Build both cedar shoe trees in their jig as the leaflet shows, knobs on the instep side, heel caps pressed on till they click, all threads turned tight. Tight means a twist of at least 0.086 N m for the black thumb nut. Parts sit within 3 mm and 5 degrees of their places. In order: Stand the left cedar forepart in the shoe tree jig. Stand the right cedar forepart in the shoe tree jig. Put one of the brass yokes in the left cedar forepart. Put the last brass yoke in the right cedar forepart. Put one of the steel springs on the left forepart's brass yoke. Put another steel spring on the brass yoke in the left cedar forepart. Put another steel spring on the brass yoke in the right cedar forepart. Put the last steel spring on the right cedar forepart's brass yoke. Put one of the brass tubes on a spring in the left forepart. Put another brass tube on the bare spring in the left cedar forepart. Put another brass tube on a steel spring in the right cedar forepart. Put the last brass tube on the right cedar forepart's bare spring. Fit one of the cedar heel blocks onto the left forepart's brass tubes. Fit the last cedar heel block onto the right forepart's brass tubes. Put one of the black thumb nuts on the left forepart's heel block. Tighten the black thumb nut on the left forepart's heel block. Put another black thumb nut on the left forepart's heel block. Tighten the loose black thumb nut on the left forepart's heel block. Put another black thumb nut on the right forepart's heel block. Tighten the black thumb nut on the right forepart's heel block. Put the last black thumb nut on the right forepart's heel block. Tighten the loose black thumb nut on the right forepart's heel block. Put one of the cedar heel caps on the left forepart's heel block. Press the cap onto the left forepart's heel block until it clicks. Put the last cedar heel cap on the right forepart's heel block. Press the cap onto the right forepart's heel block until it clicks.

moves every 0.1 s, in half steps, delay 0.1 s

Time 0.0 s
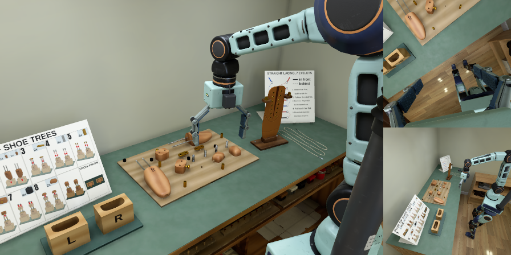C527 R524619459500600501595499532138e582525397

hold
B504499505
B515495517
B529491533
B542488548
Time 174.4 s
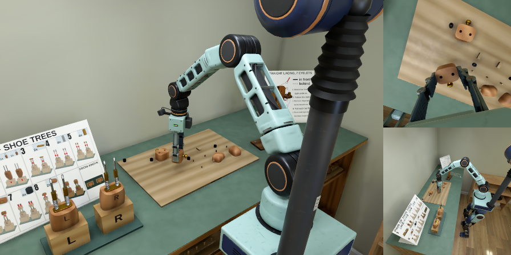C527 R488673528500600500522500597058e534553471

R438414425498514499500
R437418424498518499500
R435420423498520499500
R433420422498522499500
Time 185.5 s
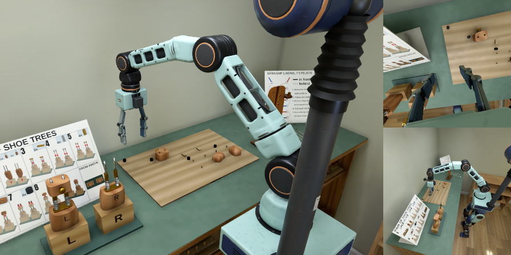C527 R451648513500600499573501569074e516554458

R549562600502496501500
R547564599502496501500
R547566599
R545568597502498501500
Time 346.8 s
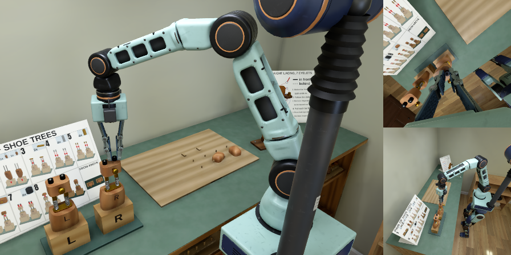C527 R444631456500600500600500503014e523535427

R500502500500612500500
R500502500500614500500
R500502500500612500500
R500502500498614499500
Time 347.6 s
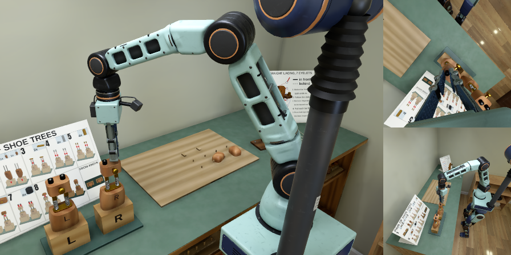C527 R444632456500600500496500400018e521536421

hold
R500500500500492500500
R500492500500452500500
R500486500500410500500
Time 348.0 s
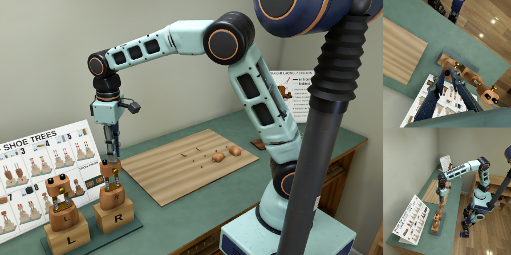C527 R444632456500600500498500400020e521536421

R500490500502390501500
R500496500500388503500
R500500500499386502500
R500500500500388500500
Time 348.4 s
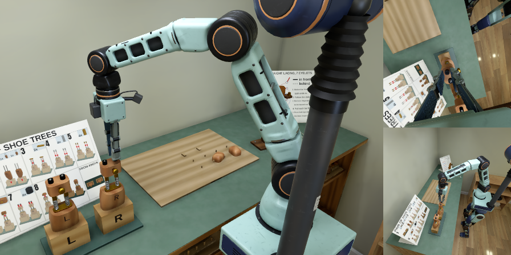C527 R444630456500600500564501423020e523535424

R500500500500388500500
R500500500500388500500
R500500500500386500500
R500500500500388500500
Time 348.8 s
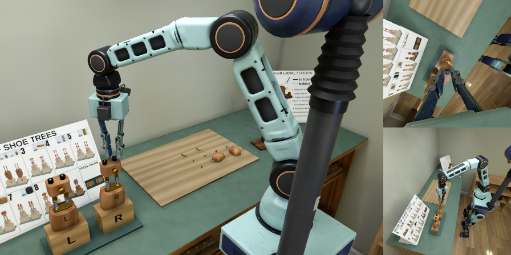C527 R444630456500600500600500498020e524535427

R500500500500388500500
R500500500499386502500
R500500500499388502500
R500500500500388500500
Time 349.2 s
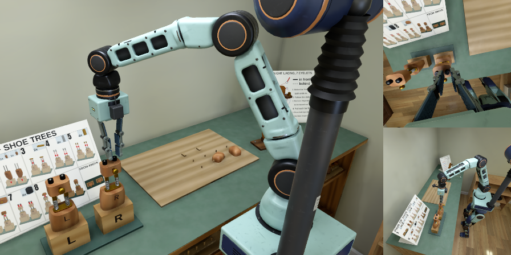C527 R444630456500600500558500581020e526535432

R500500500502388501500
R500500500502388501500
R500500500500386500500
R500502500500388500500
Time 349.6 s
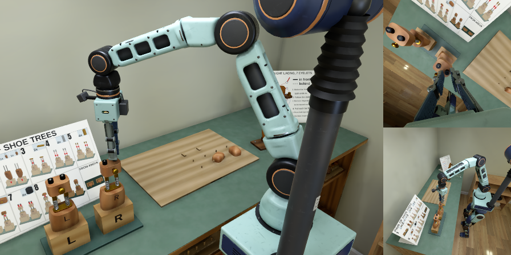C527 R444630456500600500477500597020e527536436

R500502500500388500500
R500504500500388500500
R500508500499388502500e505508531
R500510500499396502491
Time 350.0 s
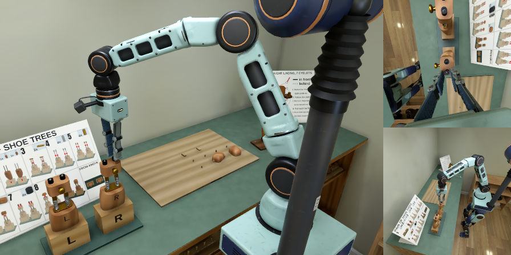C527 R444630456500600500411500546020e528537441

R500506500500436500500
hold
hold
hold
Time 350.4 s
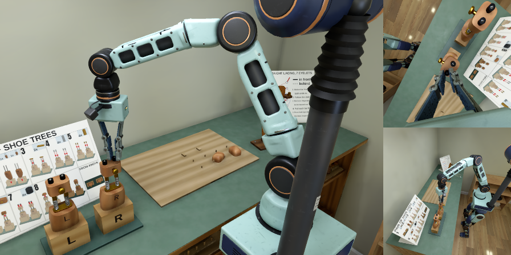C527 R444632456501600500400501508013e528538443

hold
R500502500500548500500
R500502500500594500500
R500502500500612500500
R500502500500614500500
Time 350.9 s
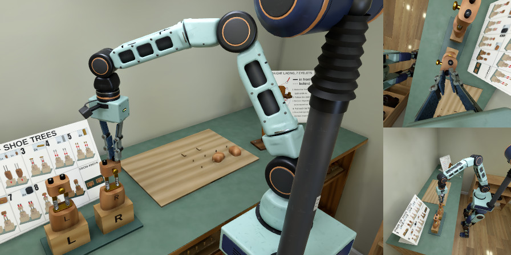C527 R444632456500600500414500551013e527537440

R500502500500614500500
R500502500498612499500
R500502500498612499500
R499502502500612497500
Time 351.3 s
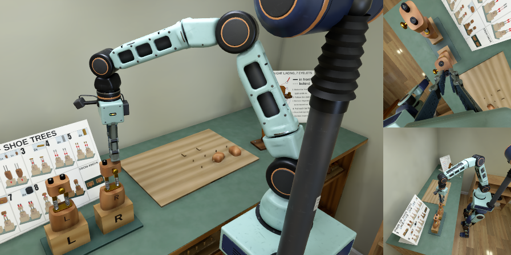C527 R444632456499600500472500596013e527536436

R500502500501612498500
R500502500500614500500
R500502500500614500500
R499502502498610499500
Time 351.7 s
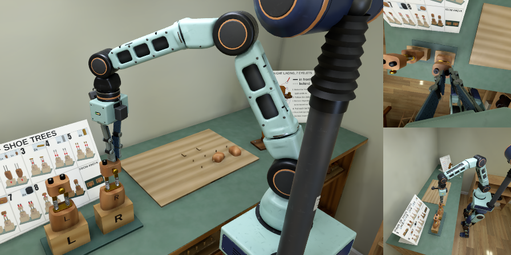C527 R444632456499600500563500577013e525535431

R500502500498612499500
R500502500501614498500
R500502500501614498500
R500502500500612500500
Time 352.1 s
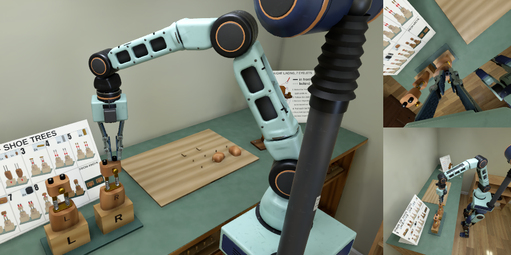C527 R444632456500600500600500503013e523535427

R500502500500612500500
R500502500498612499500
R499502502498614499500
R499502502501612498500
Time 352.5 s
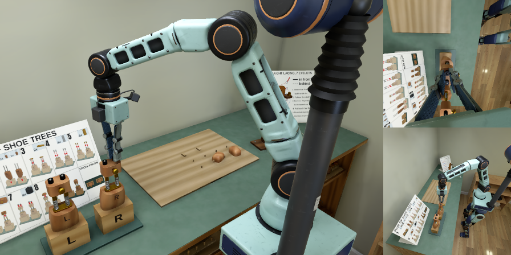C527 R444632456500600500568500426013e522535424

R500502500501612498500
R500502500500604500507
R500502500500566500500
hold
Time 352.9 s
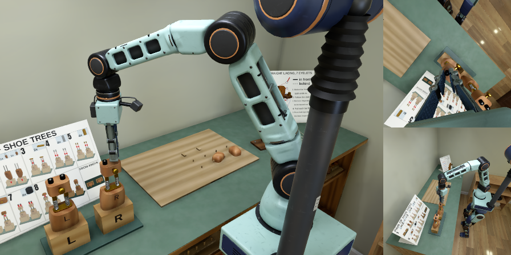C527 R444632456500600500496500400017e521536421

hold
R500498500500492500500
R500492500500452500500
R500486500500410500500
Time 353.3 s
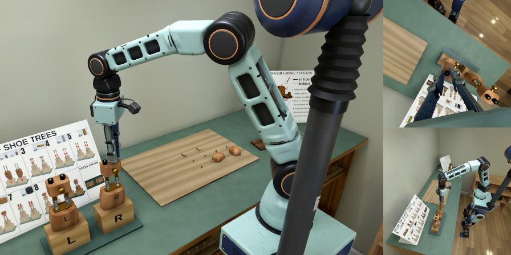C527 R444632456500600500499500400020e521536421

R500490500500392500500
R500496500499388502500
R500500500499388502500
R500500500502388501500
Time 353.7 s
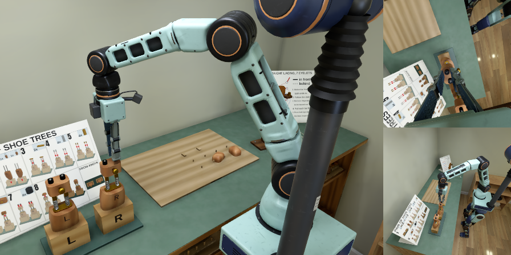C527 R444630456500600500572500431020e523535425

R500500500502388501500
R500500500500386500500
R500500500500388500500
R500500500500388500500
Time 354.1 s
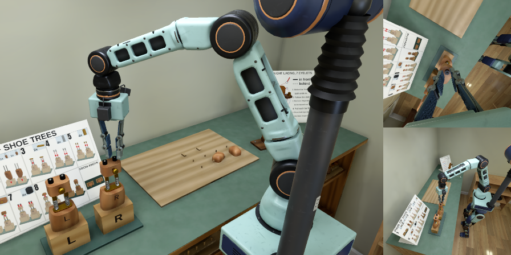C527 R444630456500600501600500509020e524535428

R500500500500388500500
R500500500499388502500
R500500500500388500500
R500500500500388500500
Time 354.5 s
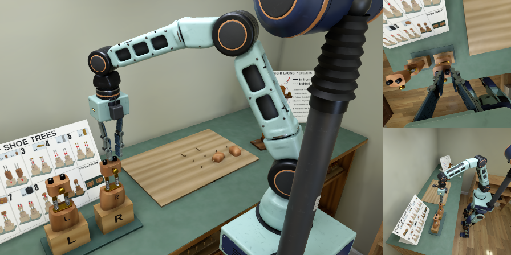C527 R444630456500600500559500581020e526535432

R500502500500386500500
R500500500500388500500
R500500500500388500500
R500500500499386502500
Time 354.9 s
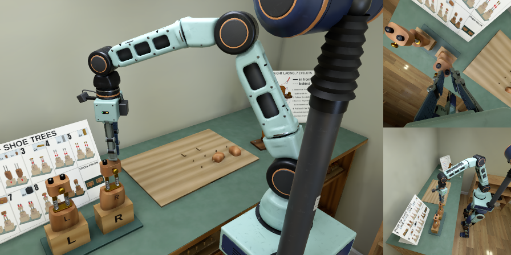C527 R444630456500600500477500597020e527536436

R500502500499388502500
R500504500502388501500
R500508500502388501500
R500510500500396500491
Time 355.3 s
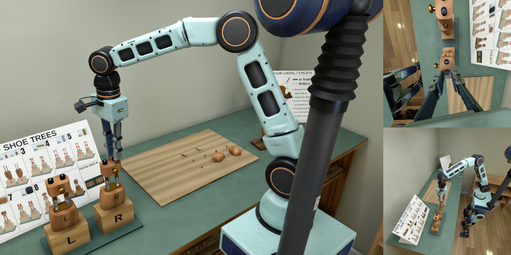C527 R444631456500600500411500546020e528537440

R500508500500434500500
hold
hold
R500500500
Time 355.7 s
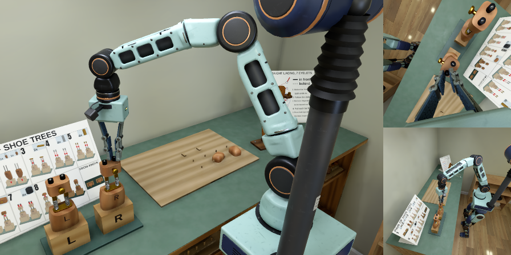C527 R444632456500600500400500508014e528537442

R500500500500500500497
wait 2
R500500500500548500500
R500500500498596499500
R500500500498612499500
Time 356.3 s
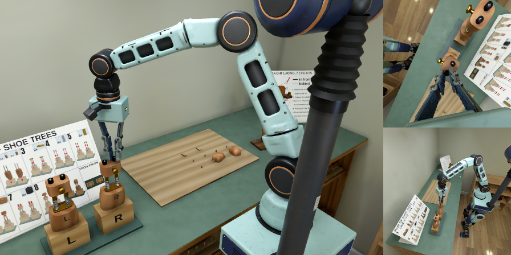C527 R444632456500600500405500532014e527537440

R500500500500612500500
R500500500501614498500
R500500500501614498500
R500500500500614500500
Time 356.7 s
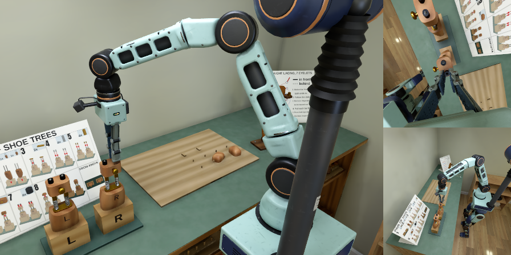C527 R444632456500600500462500592014e526536436

R500500500500614500500
R500500500498612499500
R500500500498612499500
R500500500500614500500
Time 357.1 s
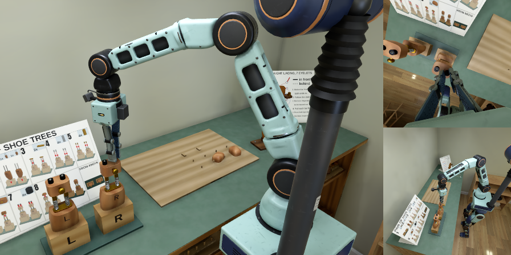C527 R444632456500600500535500594014e525535433

R500500500501614498500
R500500500500612500500
R499500502500612500500
R500500500500612500500
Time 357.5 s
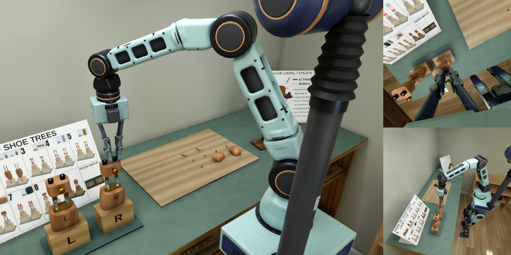C527 R444632456500600500597500524014e524535428

R500500500498614499500
R500500500498614499500
R500500500501612498500
R500500500501614498500
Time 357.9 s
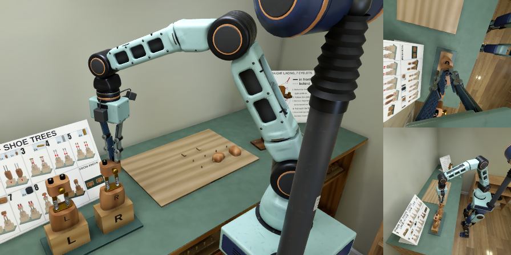C527 R444632456500600500581500442014e522535424

R500500500500612500500
R500500500500612500500
R500500500500602500507
R500500500500564500500
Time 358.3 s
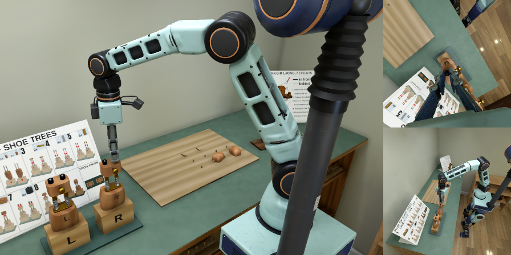C527 R444632456500600500520500402013e521536421

hold
hold
R500500500500492500500
R500494500500452500500
